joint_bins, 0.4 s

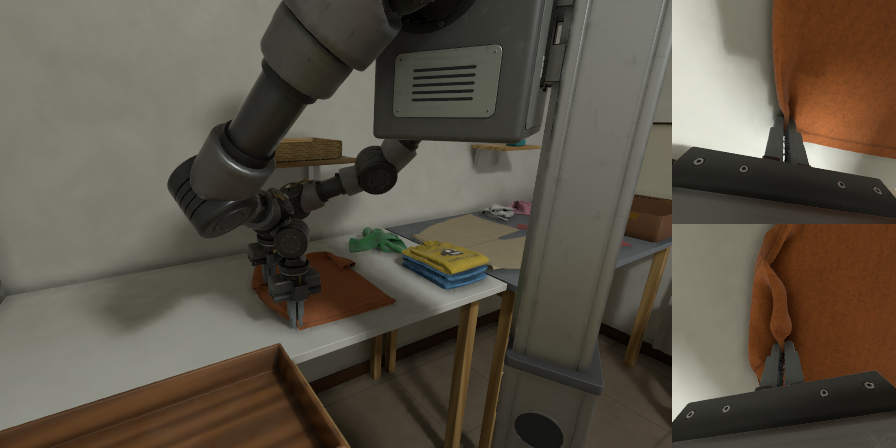R joints 37 -2 -42 43 -28 -65 93, 584 -86 779, 19 -10 -98, -48 -88 0, 5. L joints 45 6 -90 73 -69 -40 118, 382 40 774, 0 0 -100, -51 -86 0, 4. Torso joints 905. Base. Camera -78 599 1234, 51 -81 -29, -85 -53 0

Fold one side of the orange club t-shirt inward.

125 133 122 151 127 115 133 15 129 129 130 134 122 126 135 14 128 128 128 128
